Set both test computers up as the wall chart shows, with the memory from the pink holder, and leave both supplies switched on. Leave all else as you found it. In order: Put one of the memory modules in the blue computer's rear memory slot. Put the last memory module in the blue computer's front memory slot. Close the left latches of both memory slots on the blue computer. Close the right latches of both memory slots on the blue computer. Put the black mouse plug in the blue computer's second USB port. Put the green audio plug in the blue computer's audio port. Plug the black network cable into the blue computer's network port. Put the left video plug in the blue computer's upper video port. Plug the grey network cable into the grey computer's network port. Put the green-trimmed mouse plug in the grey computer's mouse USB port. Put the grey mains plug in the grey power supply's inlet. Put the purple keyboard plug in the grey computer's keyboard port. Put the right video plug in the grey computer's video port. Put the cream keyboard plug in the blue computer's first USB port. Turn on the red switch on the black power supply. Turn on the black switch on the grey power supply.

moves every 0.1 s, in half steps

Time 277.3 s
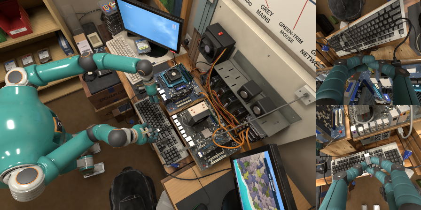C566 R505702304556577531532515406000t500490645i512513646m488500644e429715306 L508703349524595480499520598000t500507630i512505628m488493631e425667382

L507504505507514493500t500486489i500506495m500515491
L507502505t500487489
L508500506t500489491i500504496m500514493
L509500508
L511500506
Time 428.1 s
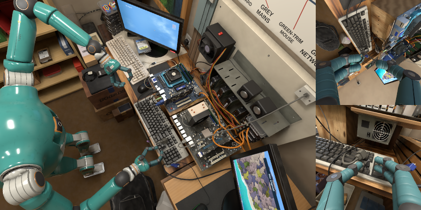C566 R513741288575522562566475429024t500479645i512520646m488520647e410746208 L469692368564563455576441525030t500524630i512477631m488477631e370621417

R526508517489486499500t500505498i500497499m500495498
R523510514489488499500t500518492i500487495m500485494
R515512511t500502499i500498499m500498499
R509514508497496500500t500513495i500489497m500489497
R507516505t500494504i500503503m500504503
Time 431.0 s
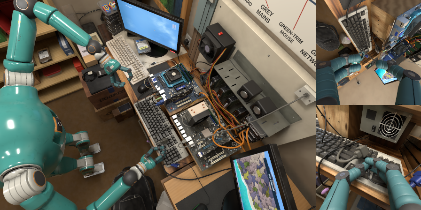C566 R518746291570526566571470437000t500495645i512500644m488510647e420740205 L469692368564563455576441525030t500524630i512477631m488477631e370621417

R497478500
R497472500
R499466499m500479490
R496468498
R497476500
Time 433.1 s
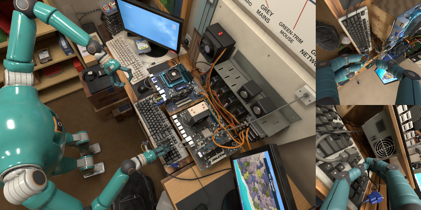C566 R525735293584527547539410481000t500494645i512500644m488510647e429737210 L469692368564563455576441525030t500524630i512477631m488477631e370621417

R511476501455506465500
R511470501455506465500
R511466504455506465500e521490508
R511462504455508465500e522488510
R510456505456510462500e522490516
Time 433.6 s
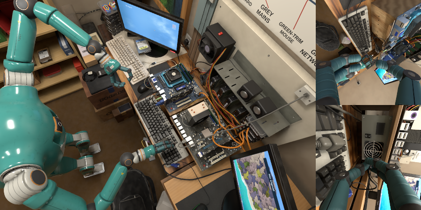C566 R529726293594513532506403522000t500494645i512500644m488510647e434736213 L469692368564563455577441525030t500524630i512477631m488477631e370621417

R511452509457510463500
R512450511460512464500t500515493m500478489
R513452512465512467500
R512460511469510471500
R508470509477506480500
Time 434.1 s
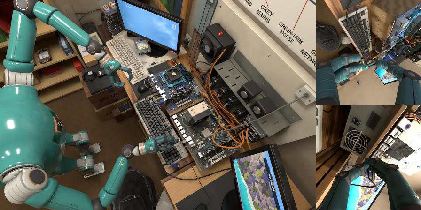C566 R532713295597494522483417554000t500494645i512500644m488510647e440733219 L469692368564563455577441525030t500524630i512477631m488477631e370621417

R505480506487504488500
R503490503493502493500
R501498501
hold
hold
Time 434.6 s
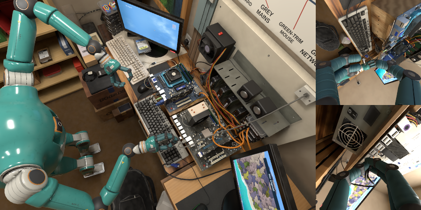C566 R533709296597487520477425562000t500494645i512500644m488509647e441733220 L469692368564563455576441525030t500524630i512477631m488477631e370621417

R503500500501498501500
R507498502505496503500
R510498502505494503500
R510500505
R510500505
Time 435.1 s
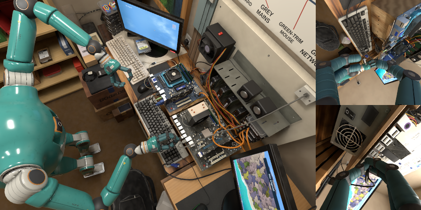C566 R535709297597489523477423559000t500494645i512500644m488509647e442732220 L469692368564563455576441525030t500524630i512477631m488477631e370621417

R511500506
R511500506e508494506
R510500505e508494506
R511500504e507496507
R500500500t500519490i500489494m500475486
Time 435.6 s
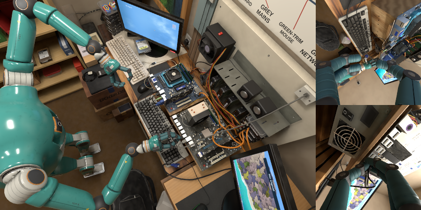C566 R536709298597488523477423559000t500494645i512500644m488509647e443731222 L469692368564563455576441525030t500524630i512477631m488477631e370621417

Rt500521488i500487493m500473485
hold
hold
R501500499
hold
Rt500518491i500491495m500475486
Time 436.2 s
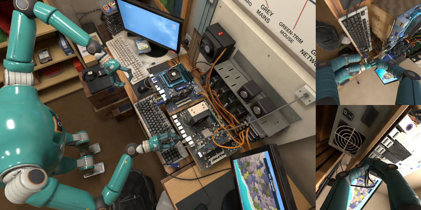C566 R536709298597489523477423559000t500494645i512499643m488509647e443731221 L469692368564563455576441525030t500524630i512477631m488477631e370621417

Rt500518490i500490494
Rt500522487i500487492m500472483
Rt500526484i500484490m500469481
Rt500521488i500488493m500472484
Rt500515492i500493496m500477487
Rt500514493i500494497m500477488
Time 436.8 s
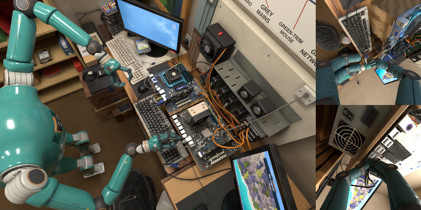C566 R536709298597489523477423559000t500494645i512498643m488509647e443731221 L469692368564563455576441525030t500524630i512477631m488477631e370621417

Rt500518491i500491495m500474486
Rt500523487i500487492m500472483
Rt500526484i500484490m500469481
Rt500529480i500482488m500466478
Rt500524485i500486491m500469481
Rt500519490i500491495m500473485
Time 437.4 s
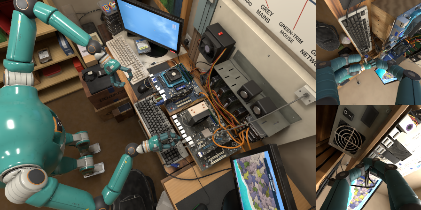C566 R536709298597489523477423559000t500495645i512497642m488509647e443731221 L469692368564563455576441525030t500524630i512477631m488477631e370621417

Rt500513494i500495497m500477487
hold
Rt500518490i500491494m500474485
Rt500523487i500488493m500472483
Rt500526484i500485491m500469481
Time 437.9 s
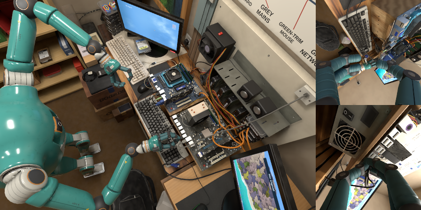C566 R536709298597489523477423559000t500494645i512498643m488509646e443731221 L469692368564563455576441525030t500524630i512477631m488477631e370621417

Rt500529481i500483489m500466478
Rt500532477i500481487m500464475
Rt500528482i500485490m500467479
Rt500522487i500489493m500470482
Rt500516492i500493496m500474486
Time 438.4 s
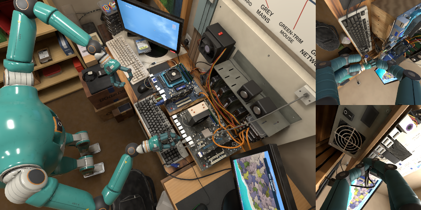C566 R536709298597489523477423559000t500495645i512496642m488509646e443731221 L469692368564563455576441525030t500524630i512477631m488477631e370621417

Rt500513494i500496498m500477488
Rt500516492i500494496m500475486
Rt500520489i500490494m500473484
Rt500526484i500486491m500469480
R506500500t500529481i500483489m500466478
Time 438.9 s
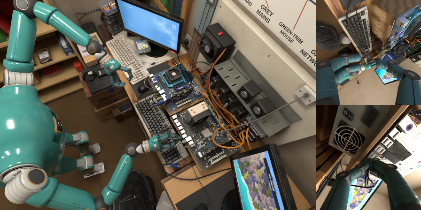C566 R536709298597489523477423559000t500495645i512496642m488509646e443731221 L469692368564563455576441525030t500524630i512477631m488477631e370621417

R510498502t500532477i500481487m500464475
R511498504t500533476i500480486m500462474
R514498504
R515498505t500532477
R519496507
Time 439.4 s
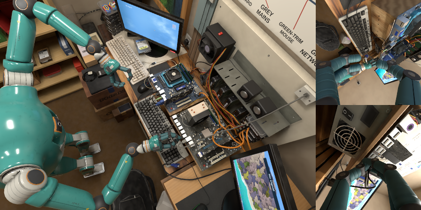C566 R537709298597488523477423559000t500496644i512495642m488509646e444731222 L468692368564563455576441525030t500524630i512477631m488477631e370621417

R503502500t500535472m500467481
hold
R503500500
Rm500465479
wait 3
R499498499
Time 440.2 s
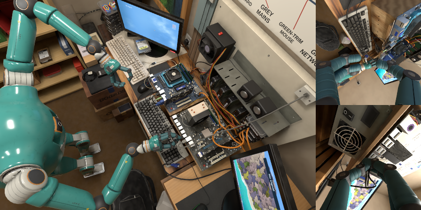C566 R537709298597488523477423559000t500496644i512495642m488510647e443731222 L469692368564563455576441525030t500524630i512477631m488477631e370621417

R496500498
R496500498
hold
hold
R500500500
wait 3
Rt500524485i500488492m500475488
Rt500506497i500497498m500494498
R499500499t500499500i500501500m500501500
Rt500497500i500502500m500502500
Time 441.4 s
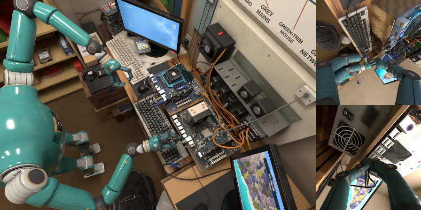C566 R537709298597488523477423559000t500494645i512497642m488511647e443731222 L469692368564563455576441525030t500524630i512477631m488477631e370621417

Rt500497499i500504500m500503500
Rt500494500i500509501m500504500
Rt500489500i500518503m500509499
Rt500489502i500519505
Rt500493501m500503499
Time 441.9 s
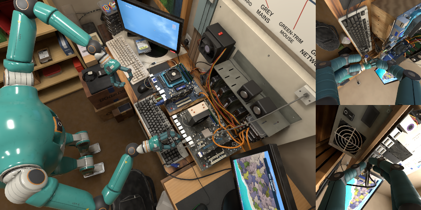C566 R537709298597489523477423559015t500484645i512511644m488519647e443731222 L469692368564563455577441525030t500524630i512477631m488477631e370621417

Ri500507502m500499500
hold
Rm500498500
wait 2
R496500498t500494500i500506500m500506500
R489500496t500485500i500515500m500515500
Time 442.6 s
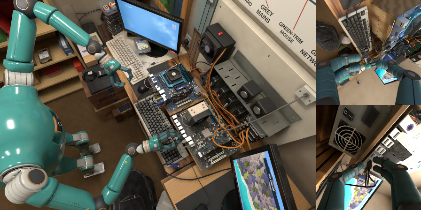C566 R536709298597489523477423559022t500480645i512519646m488519647e443731221 L469692368564563455576441525030t500524630i512477631m488477631e370621417

R482502495t500484500i500517500m500517500
R473504494
R463510495
R455516497497500503500t500498500
R452526500488496508500
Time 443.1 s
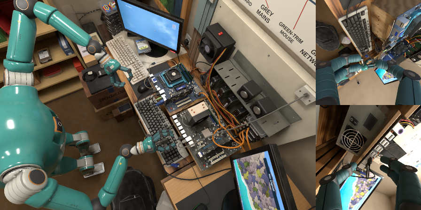C566 R529711297597489523477423559054t500464645i512535646m488535647e438734218 L469692368564563455577441525030t500524630i512477631m488477631e370621417

R453532499479492513500
R459540496471486518500e506464447
R462548496462480523500
R465552496455476524500
R469552498453474525500
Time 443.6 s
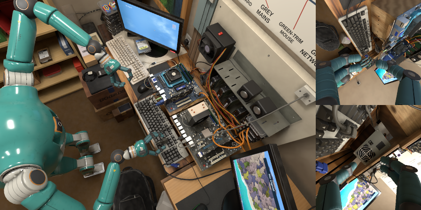C566 R516724296592516537479441578055t500464645i512536646m488536647e440724204 L469692368564563455576441525030t500524630i512477631m488477631e370621417

R473550497457474524500
R473544497463474522500
R479534497471478518500
R487524498479484513500
R493514498490490506500
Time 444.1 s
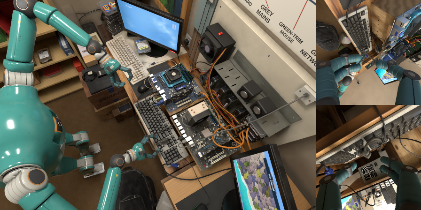C566 R510734296578543545471462588055t500464645i512536646m488536647e446708197 L469692368564563455576441525030t500524630i512477631m488477631e370621417

hold
R500500500
hold
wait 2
R501500501
hold
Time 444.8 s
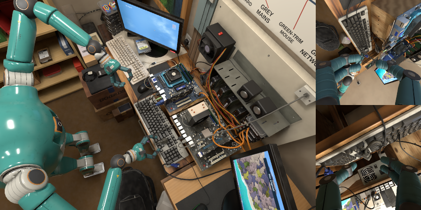C566 R510736296576546546469463588055t500464645i512536646m488536647e446707197 L469692368564563455576441525030t500524630i512477631m488477631e370621417

hold
hold
R501500504498504494500t500508500i500492500m500492500
R502502506492510485500t500512500i500488500m500488500
R506506510486518475500t500512500i500488500m500488500
R509508513482524468500t500504499i500497499m500497499
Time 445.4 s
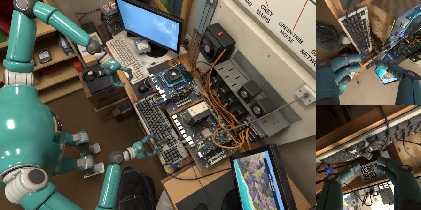C566 R510736297584540537472472592035t500474645i512526647m488526647e446713202 L469692368564563455577441525030t500524630i512477631m488477631e370621417

R510510515482526465500t500517494i500487496m500486496
R510510515482524465500t500503500i500498500m500497500e502550565
R511512512486518475500t500516495i500487497m500487497
R512514511491512484500t500495503i500502502m500502502
R514516507t500506498i500494499m500494499
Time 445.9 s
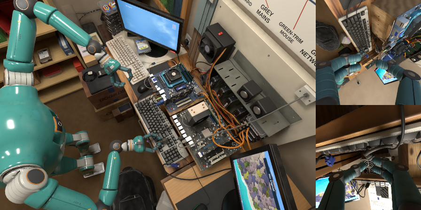C566 R514739300597520516486491599012t500487642i512516644m488515645e446725217 L469692368564563455577441525030t500524630i512477631m488477631e370621417

R512516505t500492503i500505502m500505502
R508514503t500494502
R507510502500500500500t500499502i500499501m500499501
Ri500494501
Rt500504500m500495500
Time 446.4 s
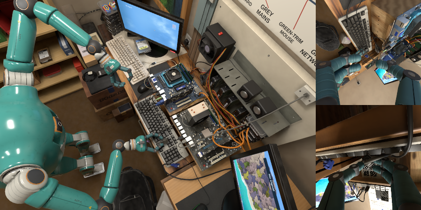C566 R516742301597519515486492599017t500483645i512517646m488517646e446727219 L469692368564563455576441525030t500524630i512477631m488477631e370621417

Rt500504500m500495500
Rt500502500i500499499m500496500
Rt500506497i500493497m500496498
Rt500521489i500481492m500485493
Rt500533479i500471485m500476486
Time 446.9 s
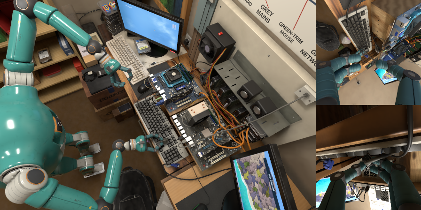C566 R516742301597519515486492599009t500486645i512514646m488511645e446727219 L469692368564563455576441525030t500524630i512477631m488477631e370621417

Rt500534477i500467482m500476486
Rt500530480m500481490
Rt500524485i500469484m500491496
Rt500519490i500472486m500497499
Ri500473487
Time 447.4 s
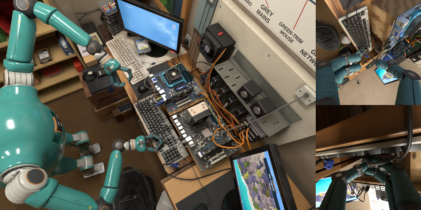C566 R516742301597519515486492599000t500491642i512515647m488497639e446726218 L469692368564563455576441525030t500524630i512477631m488477631e370621417

Rt500521488i500471485m500495497
Rt500523486i500470484m500494496
R501494501i500469484m500493496
R500490500t500523488m500494497
R500482500t500522488i500470485
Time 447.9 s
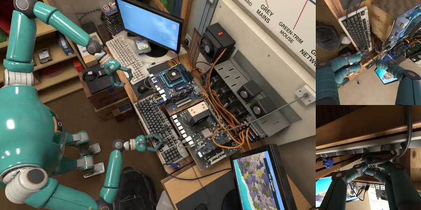C566 R516740301597519515486492599000t500491643i512515647m488497639e446726218 L469692368564563455576441525030t500524630i512477631m488477631e370621417

R499474499
R496472498t500520489m500495497
R496474498t500519490i500471486m500496498
R499478499t500518491i500472487m500497499
R500486500t500517491
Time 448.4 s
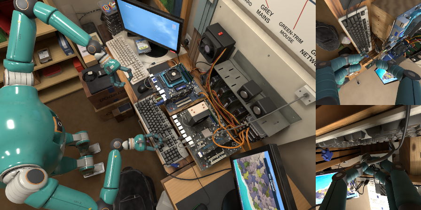C566 R515734300597519515486492599000t500491643i512515647m488497640e448724218 L469692368564563455576441525030t500524630i512477631m488477631e370621417

R500492500t500517492i500473487m500498499
Rt500516493i500474488
Rt500515493i500475488m500499499
Rt500514494i500478490
R500500500499500499500t500511495i500480491m500501501
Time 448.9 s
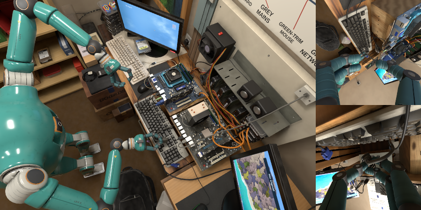C566 R515733300597519515486492599000t500490644i512515647m488498640e448724218 L469692368564563455577441525030t500524630i512477631m488477631e370621417

R503498503495498497500t500510495m500502501
R504494507486496496500
R509490513473492494500t500509496i500481492m500502501
R514488519462490491500i500480491e528468510
R517484522453488489500i500479491
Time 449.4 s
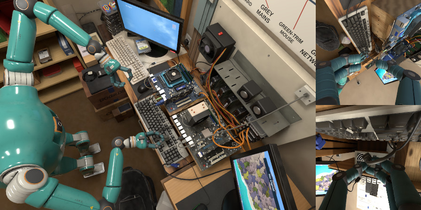C566 R517731303597517517481512597000t500490644i512515647m488500642e452720219 L469692368564563455576441525030t500524630i512477631m488477631e370621417

R520480525446486487500
R520480528444486485500
R518480527444486485500i500481492
R518480527444486485500t500509496
R520478525446486484500
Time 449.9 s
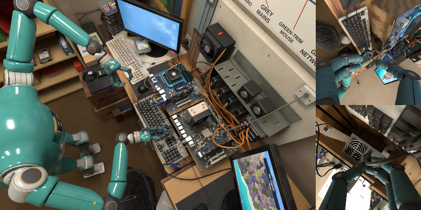C566 R523725311597514522474566571001t500489645i512514647m488500642e460709224 L469692368564563455576441525030t500524630i512477631m488477631e370621417

R518480524449488484500m500501501e523458517
R516484521454490484500e519462515
R512486516465492488500
R506490510478494493500
R504496504489496496500
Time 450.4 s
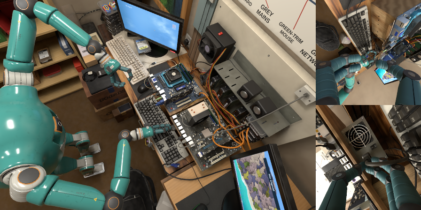C566 R526721316596512525478588543002t500488645i512514647m488501642e464701228 L469692368564563455576441525030t500524630i512477631m488477631e370621417

hold
hold
Rt500509496i500482492m500501500
hold
R504500502502496496500
R505502503501492492500t500510496
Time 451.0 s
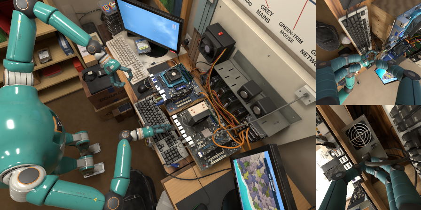C566 R527721316596511527478588542002t500488645i512513647m488501642e464700227 L469692368564563455576441525030t500524630i512477631m488477631e370621417

R508502503501490489500t500512495i500481492m500500499
R508500503502490490500t500513494i500481491m500499499
R510500505t500516492i500483493m500498499
R511500506500498497500t500517492
R509500508t500517492i500482493m500498500
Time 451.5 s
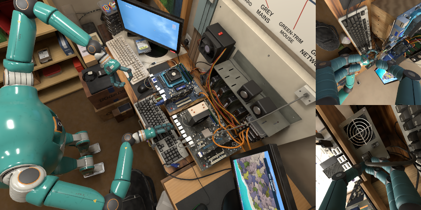C566 R529721317594505533481589541001t500489644i512514647m488500641e463701226 L469692368564563455576441525030t500524630i512477631m488477631e370621417

R511500506
R511500506t500515492
R500500500t500514493i500483493m500500501
Rt500513494i500483494
hold
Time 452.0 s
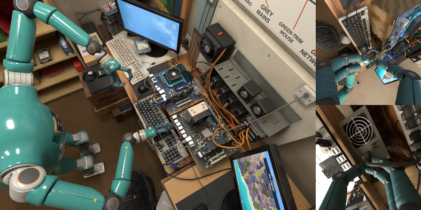C566 R530721318594504533482589541000t500489644i512514647m488500642e464701227 L469692368564563455576441525030t500524630i512477631m488477631e370621417

hold
Rt500514494
hold
Rt500513494m500501500
Rt500510496i500485495m500502501
Rt500508497i500487496m500504502
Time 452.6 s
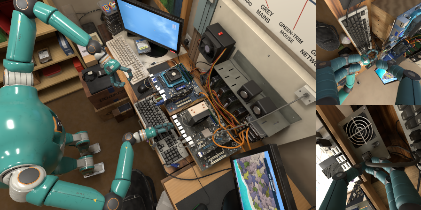C566 R530721318594504533482589541001t500489645i512514648m488500643e464701227 L469692368564563455576441525030t500524630i512477631m488477631e370621417

Rt500507497i500488496m500504502
R503502500t500506498i500489497m500505502
Rt500505498i500490497m500505502
Rt500505498i500491497
Rt500504498i500492498m500503501
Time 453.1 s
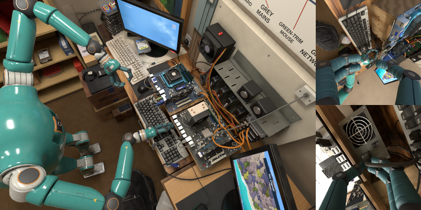C566 R529721318594504533482589541005t500487646i512513647m488506645e464701227 L469692368564563455576441525030t500524630i512477631m488477631e370621417

Rt500505498
Ri500491497m500501500
Rt500508497i500490497m500499500
hold
Rt500509497m500498500
Rt500508497
Rt500507497i500491497m500500499
Rt500506498i500492497m500501500
Rt500505499i500492498m500502501
Rt500506498
hold
Rt500505498
Rt500504498i500493498m500501500
Ri500494498
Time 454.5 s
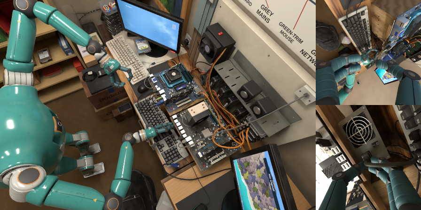C566 R529721318594504533482589541006t500487646i512513648m488507646e464701227 L469692368564563455576441525030t500524630i512477631m488477631e370621417

Rt500504499m500502500
Rm500501500
Rt500507498i500492498m500499500
hold
Rt500506498i500493498
R507500502t500505498
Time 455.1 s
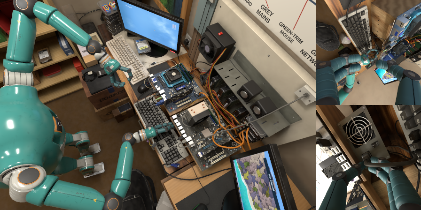C566 R529721318594504533482589541006t500487646i512513648m488507646e464701227 L469692368564563455576441525030t500524630i512477631m488477631e370621417

R511500501i500494498m500501500
R514498501t500504498
R518498503
R521498503t500504499i500493498
R523496501t500508498i500491498m500497499
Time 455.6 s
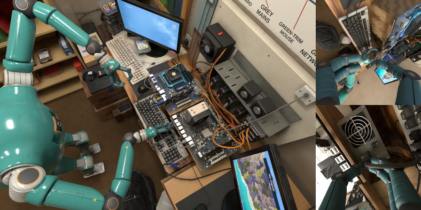C566 R530721318594505533481589541007t500487645i512512647m488508646e464701227 L468692368564563455576441525030t500524630i512477631m488477631e370621417

R525496502t500512496i500488497m500494498
R503502500500500500500t500515494i500485496m500492497
R503500500
hold
R506500500
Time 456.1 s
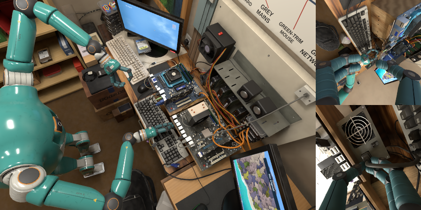C566 R530721318594505533481589540002t500488646i512513648m488501643e464701227 L469692368564563455576441525030t500524630i512477631m488477631e370621417

hold
hold
Rt500512495i500486495m500501500
R507500499t500508497i500490497m500504502
R510498499501500499500t500506498i500491497m500505502
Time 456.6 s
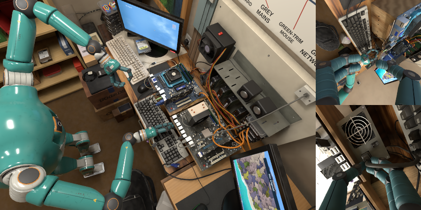C566 R530721318594505534481589540003t500488646i512513648m488503644e464701227 L469692368564563455576441525030t500524630i512477631m488477631e370621417

R514496501t500505498i500492498m500505502
R518496503t500504498i500493498m500504501
R521496503m500503501
R524496503
R527494503t500507498i500491498m500499500
